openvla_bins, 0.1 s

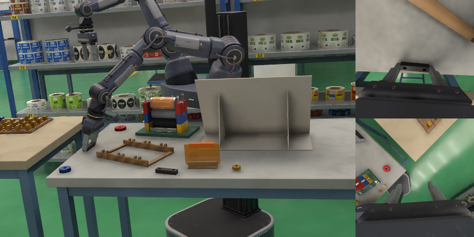R -420 -291 2154, 8 96 26, -63 -15 76, 70. L -360 105 1836, -25 91 33, -25 27 -93, 75. Base. Camera 565, -8 -96 -26

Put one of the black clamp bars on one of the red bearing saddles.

128 128 128 128 128 128 163 132 116 127 128 130 128 151 128 128 128
